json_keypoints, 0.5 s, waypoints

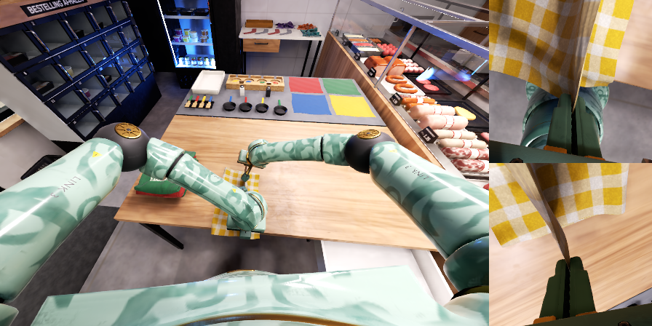R 569 -51 887, 48 16 -86, 17 95 27, 2. L 281 -19 888, 8 3 -100, -15 -99 -5, 2. Base. Head -4 52. Camera 111 -6 1473, 62 -4 -78, -7 -100 0
{"right": {"points": [512.2, -70.4, 990.2, 567.5, -61.2, 883.5, 571.2, -40.1, 889.6]}, "left": {"points": [271.9, -23.1, 1007.3, 279.5, -29.8, 887.3, 282.8, -8.2, 888.3]}, "base": [0.0, 0.0, 0.000], "head": [-0.071, 0.901]}

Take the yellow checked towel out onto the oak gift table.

{"right": {"points": [513.6, -86.4, 953.2, 563.9, -79.1, 844.0, 567.2, -59.9, 848.7]}, "left": {"points": [257.5, -44.7, 963.8, 272.4, -51.5, 844.5, 275.5, -31.5, 845.4]}, "base": [0.2, 0.1, 0.001]}
